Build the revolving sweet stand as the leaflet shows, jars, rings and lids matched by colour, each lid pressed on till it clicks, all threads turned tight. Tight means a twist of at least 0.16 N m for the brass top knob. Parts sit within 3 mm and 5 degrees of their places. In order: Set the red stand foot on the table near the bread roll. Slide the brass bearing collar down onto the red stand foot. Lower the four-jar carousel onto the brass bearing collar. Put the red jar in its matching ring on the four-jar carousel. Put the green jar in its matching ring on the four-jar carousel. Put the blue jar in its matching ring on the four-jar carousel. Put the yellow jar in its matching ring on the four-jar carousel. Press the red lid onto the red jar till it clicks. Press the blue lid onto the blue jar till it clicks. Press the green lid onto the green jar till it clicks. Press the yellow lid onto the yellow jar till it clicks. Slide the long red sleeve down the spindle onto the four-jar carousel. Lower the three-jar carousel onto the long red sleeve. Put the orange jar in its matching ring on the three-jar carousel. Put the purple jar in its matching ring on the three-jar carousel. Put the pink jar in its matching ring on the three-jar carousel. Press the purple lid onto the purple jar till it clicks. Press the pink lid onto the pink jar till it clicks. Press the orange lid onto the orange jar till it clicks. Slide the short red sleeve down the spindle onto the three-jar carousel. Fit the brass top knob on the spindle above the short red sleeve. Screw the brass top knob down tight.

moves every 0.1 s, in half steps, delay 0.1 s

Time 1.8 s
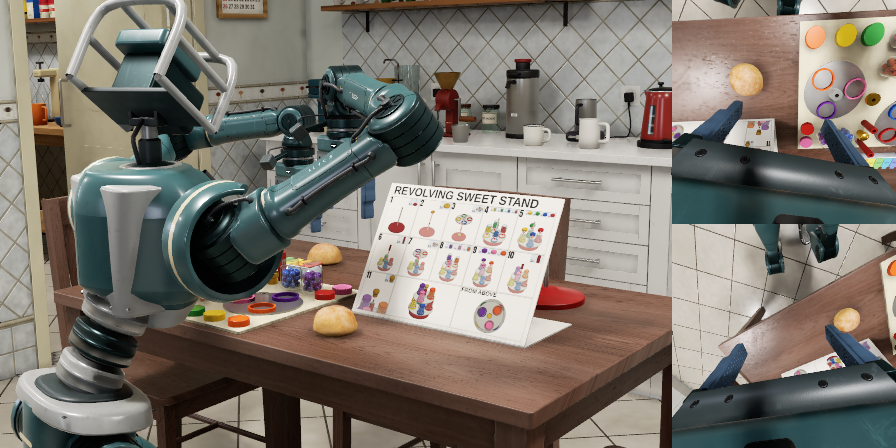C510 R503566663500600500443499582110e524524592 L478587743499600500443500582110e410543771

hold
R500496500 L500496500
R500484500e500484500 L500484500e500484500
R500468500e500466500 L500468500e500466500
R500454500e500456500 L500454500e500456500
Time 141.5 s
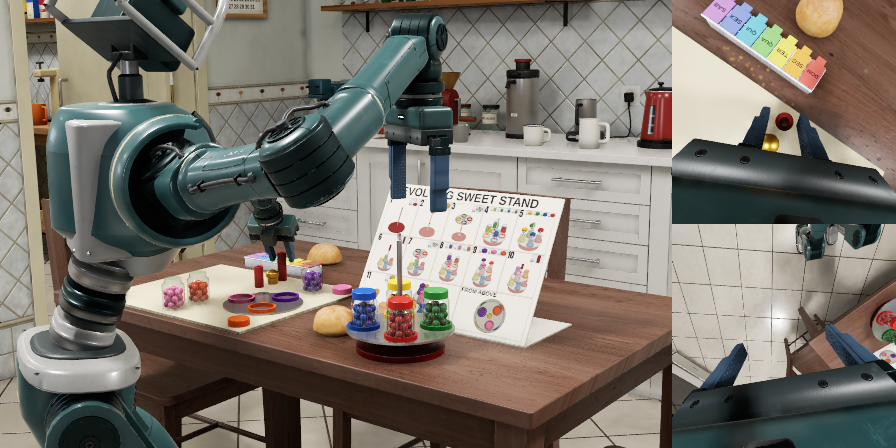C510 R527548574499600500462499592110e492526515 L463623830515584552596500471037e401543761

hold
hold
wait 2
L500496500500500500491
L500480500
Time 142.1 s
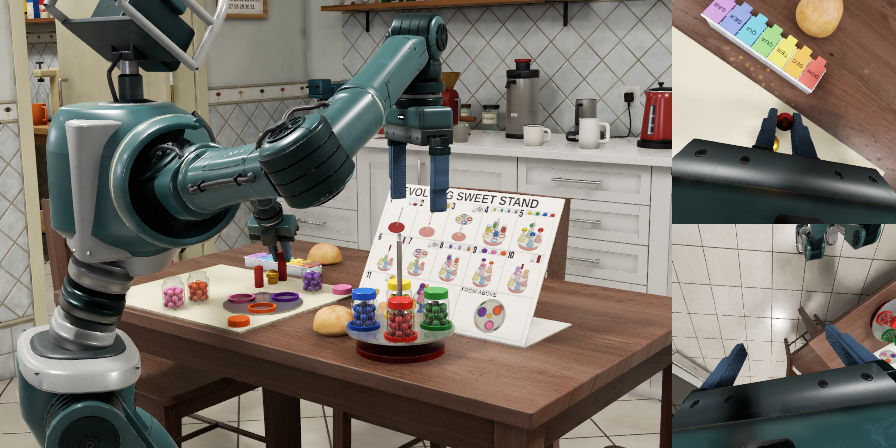C510 R527548574499600500462499592110e492526515 L463623830515584552596500471020e401543761

L500460500
L506442490
L513432475500502500500
L524434452500504500500
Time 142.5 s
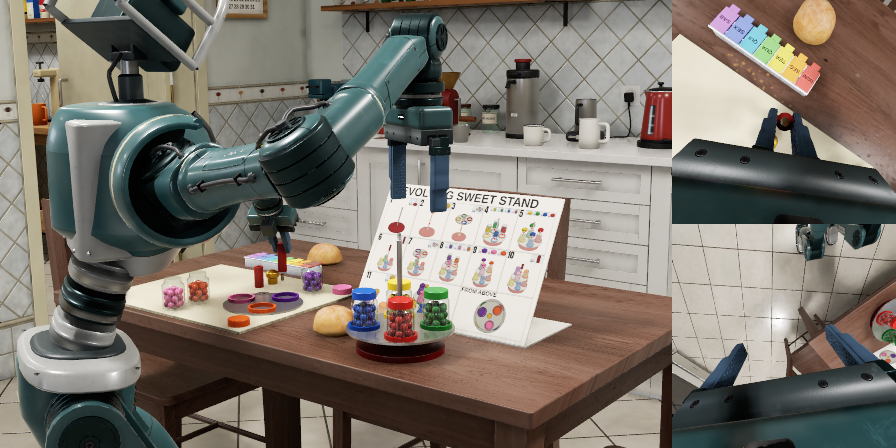C510 R527548574499600500462499592110e492526515 L463616829515584552596500471019e398541760

L535440433500506500500
L542446419500508500500
L543454413500508500500
Re498500500 L543460407500508500500e502486500
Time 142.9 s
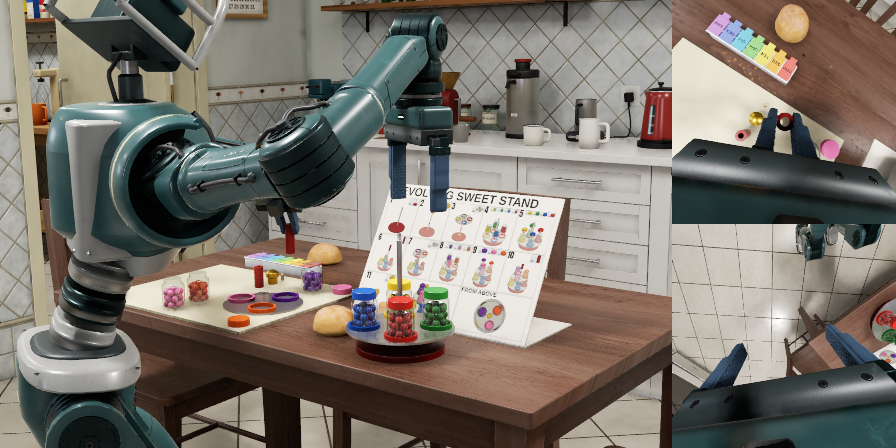C510 R527548574499600500462499592110e492526515 L470603816518584551594500467019e393539760

L543466407500508500500
L543468405500508500500
L543470405498508500500
L541472405498508500500
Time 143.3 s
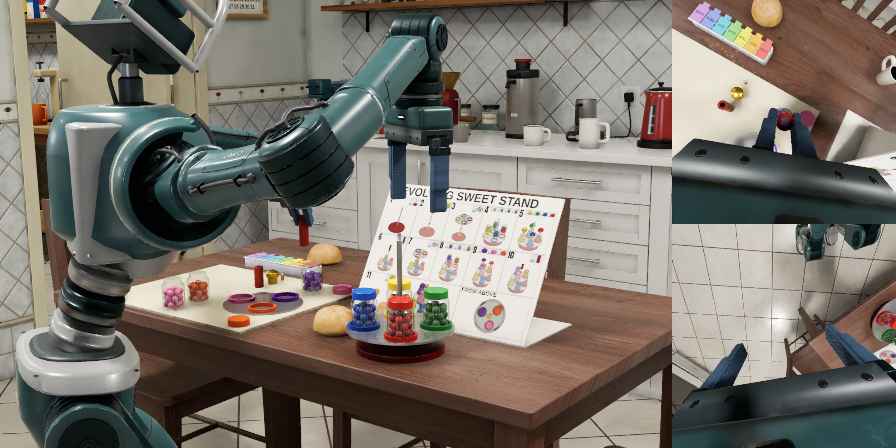C510 R527548574499600500462499592110e492526515 L479595796521584551592500461019e395536760

L541472403498510500500
L541474403500510500500e537476500
L541474403500508500500
L541474403500508500500
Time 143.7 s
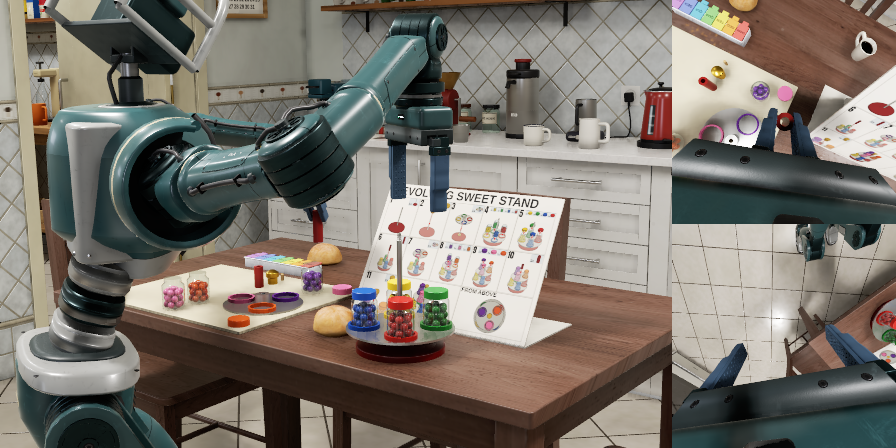C510 R527548574499600500462499592110e492526515 L488589775524584549589500455019e402533760

L538474402498508500500
L538476402498508500500
L540474401500510500500
L541474403500510500500e572468481
